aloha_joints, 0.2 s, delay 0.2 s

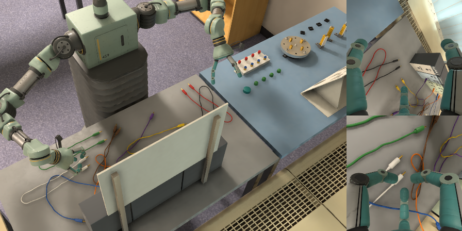R joints 43 70 -46 92 142 -99 9, 418 -364 908, -5 59 -81, 82 48 30, 27, tips 0 -22 132, 19 10 133, -18 11 133. L joints 83 82 -70 127 87 -75 -115, 509 380 1100, 73 -9 -67, 67 -7 74, 142, tips 0 82 147, 71 -41 147, -71 -41 147. Torso joints 380. Base. Camera 1300 -538 2317, -49 37 -79, 57 82 3
[1.444, 1.428, -1.221, 2.217, 1.517, -1.316, -2.002, 1.00, 0.000, 0.082, 0.147, 0.071, -0.041, 0.147, -0.071, -0.041, 0.147, 0.742, 1.224, -0.798, 1.609, 2.476, -1.736, 0.148, 0.19, 0.000, -0.022, 0.132, 0.019, 0.010, 0.133, -0.018, 0.011, 0.133, 0.380, 0.000, 0.000, 0.000]

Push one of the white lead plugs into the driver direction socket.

[1.444, 1.429, -1.221, 2.218, 1.517, -1.316, -2.002, 1.00, 0.000, 0.082, 0.147, 0.071, -0.041, 0.147, -0.071, -0.041, 0.147, 0.729, 1.190, -0.810, 1.576, 2.446, -1.757, 0.100, 0.19, 0.000, -0.021, 0.133, 0.019, 0.011, 0.133, -0.019, 0.011, 0.133, 0.380, 0.000, 0.000, 0.000]
